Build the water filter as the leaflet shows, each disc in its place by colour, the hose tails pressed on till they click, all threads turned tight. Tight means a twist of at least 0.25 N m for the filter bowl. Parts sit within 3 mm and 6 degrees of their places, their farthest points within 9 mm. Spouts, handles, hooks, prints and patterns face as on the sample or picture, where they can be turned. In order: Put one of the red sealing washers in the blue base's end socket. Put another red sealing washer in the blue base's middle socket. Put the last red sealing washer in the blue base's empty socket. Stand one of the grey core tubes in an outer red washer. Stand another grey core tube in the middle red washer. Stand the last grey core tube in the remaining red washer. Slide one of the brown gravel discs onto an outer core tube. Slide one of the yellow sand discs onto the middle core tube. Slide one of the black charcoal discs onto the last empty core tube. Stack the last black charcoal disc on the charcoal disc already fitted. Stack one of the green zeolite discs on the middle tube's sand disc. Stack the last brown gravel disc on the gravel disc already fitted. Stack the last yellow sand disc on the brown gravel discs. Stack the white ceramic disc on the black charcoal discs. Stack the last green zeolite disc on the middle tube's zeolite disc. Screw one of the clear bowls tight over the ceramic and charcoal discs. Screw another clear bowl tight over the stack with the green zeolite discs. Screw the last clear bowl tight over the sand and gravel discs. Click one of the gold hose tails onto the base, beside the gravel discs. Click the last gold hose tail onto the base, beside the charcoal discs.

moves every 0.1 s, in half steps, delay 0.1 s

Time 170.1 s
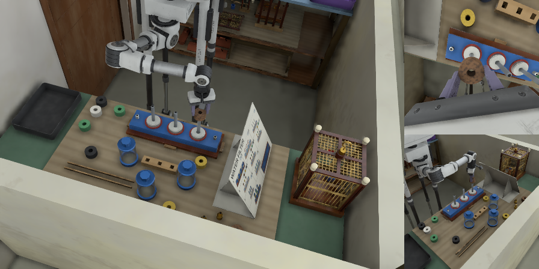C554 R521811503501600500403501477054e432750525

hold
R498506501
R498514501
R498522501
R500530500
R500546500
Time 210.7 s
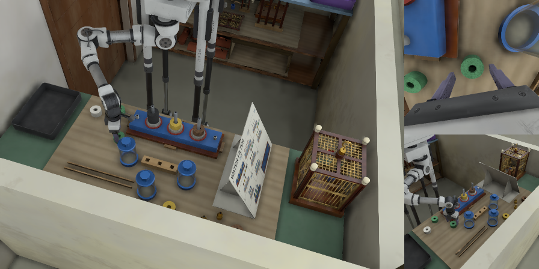C554 R424854500501600500506500400078e386778582

hold
R500506497
R500516497
R500526497
R500528497
R500524497
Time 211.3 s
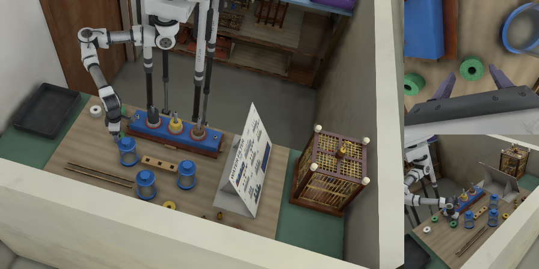C554 R424857499500600500506500400078e387780581

R500518500
hold
R500504500
hold
R500500500500500500473
hold
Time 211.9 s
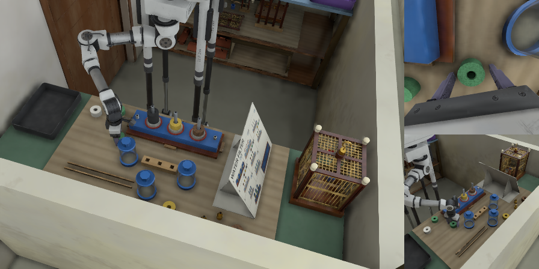C554 R424861499500600500506500400078e387781580

hold
hold
hold
hold
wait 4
R501480502
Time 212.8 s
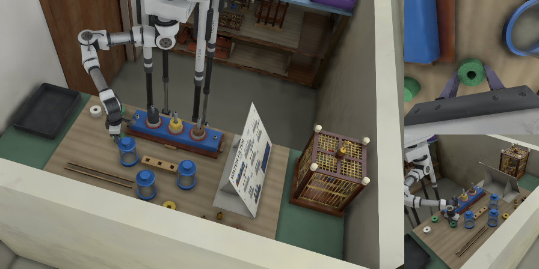C554 R424861499500600500506500400055e387781580

R504458499500502500500
R518432497500504500500
R535416495500506500500
R557414494500508500500
R575420492500510500500e513464462
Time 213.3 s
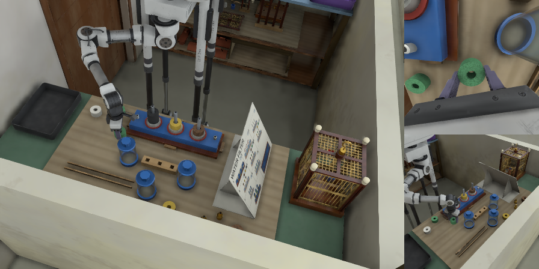C554 R428848499500600500503500400055e387774580

R585432489502512499500e516472450
R590438489502512499500
R594442495500512500500
R594444503500512500500
R592444509500512500500
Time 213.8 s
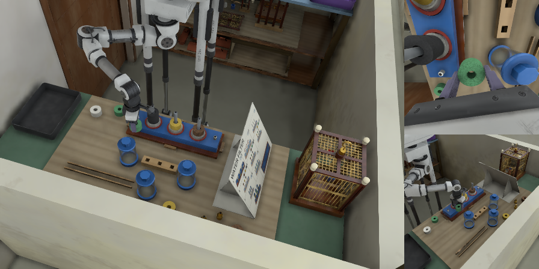C554 R450830497500600500493500400055e391765567

R591442515502512499500
R592442524502512499500
R591444529500512500500
R590446535500512500500
R587452537502512499500
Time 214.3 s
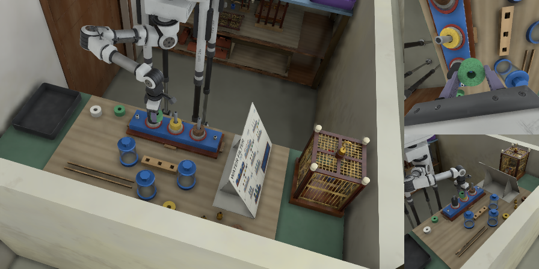C554 R474815502500600500482500402055e400754555

R581474536502512499500
R569498532500510500500
R543518519500508500500
R517526507
R503520500
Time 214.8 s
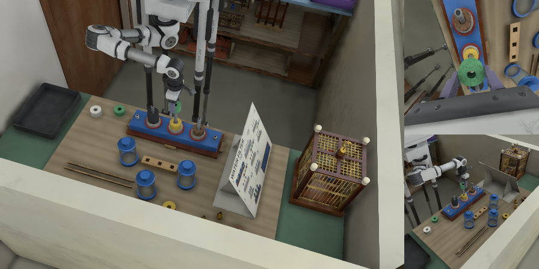C554 R492810510499600500473500404055e409747546

hold
hold
hold
R499506498
R499514498
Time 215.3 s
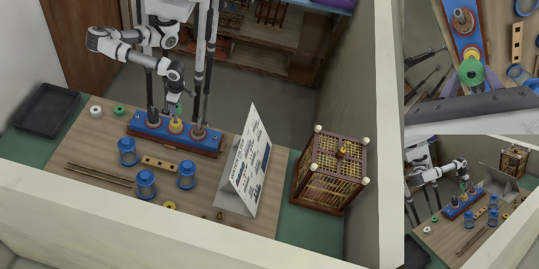C554 R493813510500600500472500404055e409748545

R500522500
R501530502
R500546500499500498500
R500562500
R500568500
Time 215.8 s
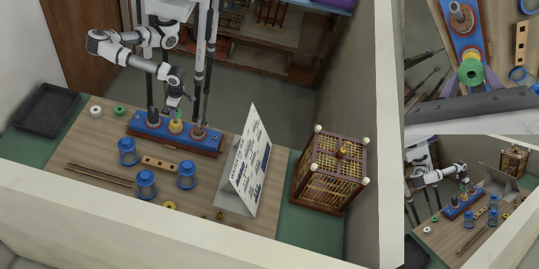C554 R493823510500600500472500404055e408753544

R500564500
R500546500
R500526500500500500517
R500510500
hold
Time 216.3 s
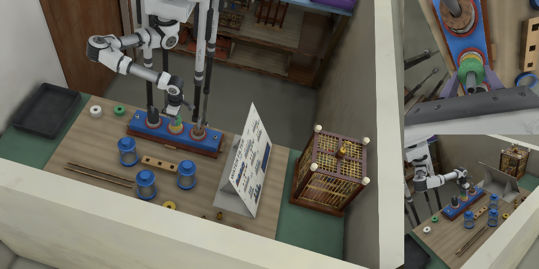C554 R493834510500600500472500404059e408757541

hold
hold
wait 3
R500482500
R502460499
R501434494499500498500
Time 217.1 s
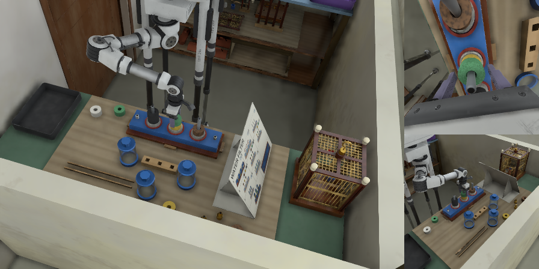C554 R493831510500600500472500404072e408756542

R500416486499500496500
R498408470498500494500
R497410453497500492500
R497418439498500490500
R496428427498500490500
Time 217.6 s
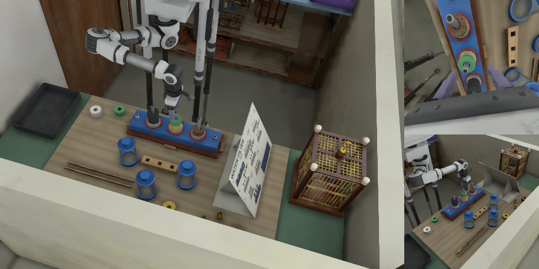C554 R493812504505600498472499404072e408750546

R496438417496500488500
R496444410496500488500
R494452407496500488500
R494458407495500489500
R495464413495500489500
